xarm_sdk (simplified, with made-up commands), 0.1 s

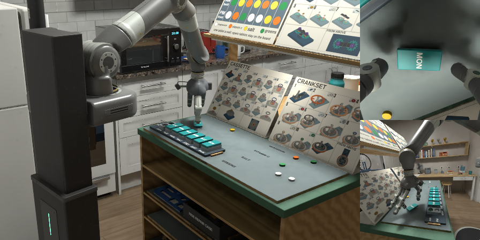R 667 137 67, 0 0 -100, 67 75 0, 88, tips 0 -57 175, 30 125 157, 0 55 178, -30 125 157. Base. Camera -734 -1243 702, 65 69 -32, 73 -68 0
arm.set_servo_cartesian([666.9, 136.6, 67.2, 179.9, 0.1, 138.2])
arm.set_gripper_position(492)
arm.move_thumb(0.0, -56.8, 175.5)
arm.move_index(30.3, 124.7, 156.9)
arm.move_middle(0.0, 54.7, 178.0)
arm.move_ring(-30.3, 124.8, 156.9)
base.move(0.0, 0.0, 0.0)

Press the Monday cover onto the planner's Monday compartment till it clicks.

arm.set_servo_cartesian([667.3, 136.8, 67.4, 179.9, 0.2, 138.2])
arm.move_thumb(0.0, -57.1, 175.4)
arm.move_index(30.3, 124.3, 156.4)
arm.move_middle(0.0, 54.2, 177.4)
arm.move_ring(-30.3, 125.1, 157.0)
base.move(-0.1, 0.0, 0.0)
